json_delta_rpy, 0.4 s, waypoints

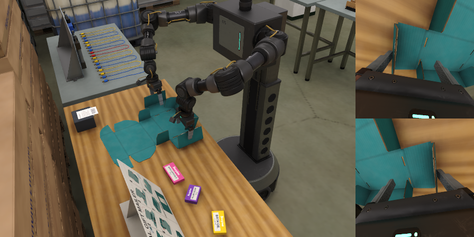R 529 -167 75, 0 19 -98, 2 -98 -19, 110. L 521 152 74, 0 -19 -98, 2 -98 19, 110. Base. Camera 1062 1253 1117, -33 -71 -62, -88 47 -7

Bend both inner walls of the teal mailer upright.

{"right": {"position": {"x": -1.6, "y": 46.6, "z": -37.0}, "rotation": {"roll": -5.0, "pitch": 0.2, "yaw": 0.0}}, "left": {"position": {"x": 1.1, "y": -45.4, "z": -36.4}, "rotation": {"roll": 4.9, "pitch": 0.1, "yaw": 0.0}}, "base": {"forward": 0.1, "left": 0.0, "turn_left": 0.0}}
